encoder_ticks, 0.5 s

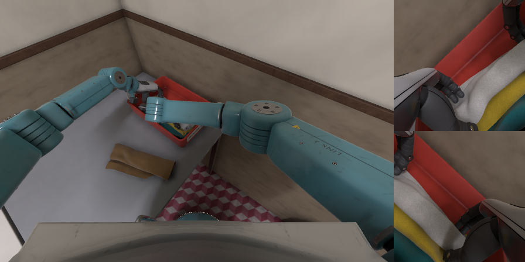R joints 73 -14 -94 57 33 -94 116, 526 57 29, 4 0 -100, 77 -64 3, 42, tips 15 18 125, 21 76 126, 4 76 126. L joints 66 29 -64 56 80 -46 -26, 640 195 29, 0 -4 -100, -75 66 -3, 51, tips 15 -11 124, 21 -77 126, 4 -77 125. Torso joints 293. Base. Head 0 57. Camera 143 0 554, 54 0 -84, 0 -100 0
2874,1891,974,2693,2418,983,3371,42,15,18,125,21,76,126,4,76,126,2795,2380,1318,2687,2957,1522,1748,51,15,-11,124,21,-77,126,4,-77,125,293,0,0,2048,2048,2700

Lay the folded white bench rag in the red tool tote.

2875,1895,975,2697,2418,982,3370,52,15,14,125,21,80,126,4,80,125,2797,2377,1318,2685,2956,1521,1748,53,15,-13,124,21,-81,126,4,-80,125,293,0,0,2048,2048,2699
